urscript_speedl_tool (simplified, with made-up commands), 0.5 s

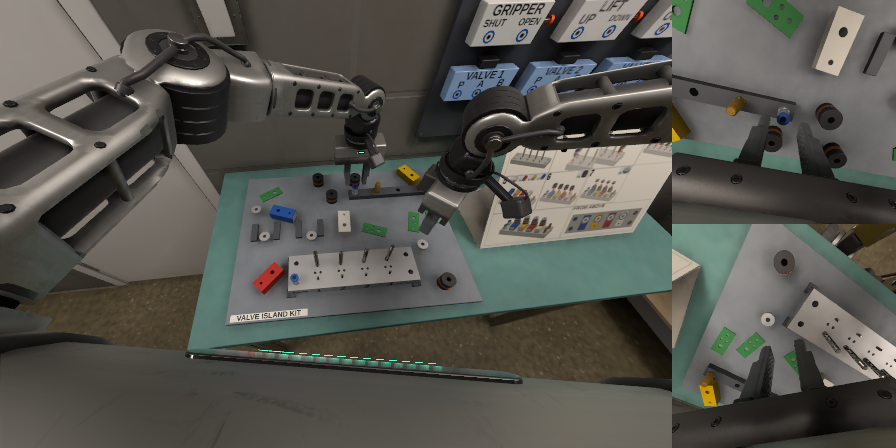R 183 365 240, 0 100 -1, -63 0 -78, 26. L 51 429 416, 0 100 0, -100 0 -9, 33. Base. Head 4 57. Camera 1330, 0 84 54, 100 0 0

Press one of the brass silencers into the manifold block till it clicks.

right: speedl(in_tool([0.000, 0.000, 0.000, 0.00, 0.00, 0.00]), a=5)
right: rq_move(196)
left: speedl(in_tool([0.002, -0.002, 0.043, 0.00, 0.00, 0.00]), a=5)
left: rq_move(179)
set_base([0.000, 0.000, 0.000])
set_head([0.00, 0.00])
